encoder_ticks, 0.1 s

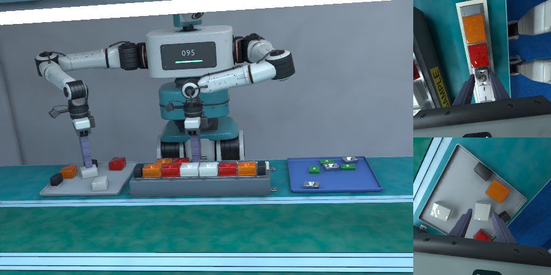R joints 92 81 -102 121 -95 81 -74, 358 -368 59, 0 0 -100, -91 -41 0, 56. L joints 89 17 -102 111 84 -79 1, 350 21 39, 0 0 -100, -100 5 0, 41. Torso joints 296. Base. Camera 1877 176 659, -94 -7 -33, -5 100 -7
3091,2967,883,3420,965,2965,1205,56,3056,2247,884,3313,3002,1153,2064,41,296,0,0,2048

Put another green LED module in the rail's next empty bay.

3091,2968,883,3420,965,2965,1205,56,3067,2249,895,3318,3015,1143,2064,41,296,0,0,2048
